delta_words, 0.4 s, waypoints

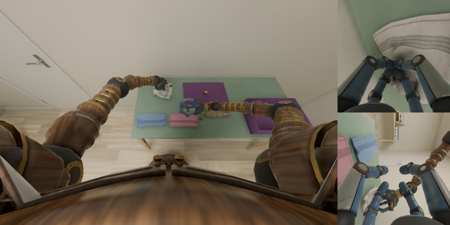R 102 803 464, -100 9 0, -6 -70 71, 45, tips 0 -32 179, 32 0 179, 0 32 179, -32 0 179. L -65 946 819, 15 84 52, 52 38 -76, 2, tips 0 12 174, 9 1 173, 0 -10 173, -9 1 173. Base. Head 0 62. Camera 1785, 0 89 46, 100 0 0

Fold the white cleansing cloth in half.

R right 0 open 1t500500500i500500500m500499500r500500500 L left 1 up 12 near 4 close 2t500489493i484499490m500517489r516499489 B500500500 E501500
